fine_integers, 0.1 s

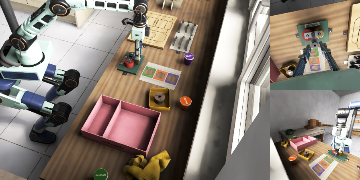R 641 -28 810, 0 0 -100, 18 98 0, 39. Base. Camera 672 -1063 1732, -3 65 -76, 100 6 2
64116,-2837,81044,-2880,-31259,22,3897,0,0,0

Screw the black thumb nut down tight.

64116,-2837,80144,-282,-31392,25,3897,-12,9,1
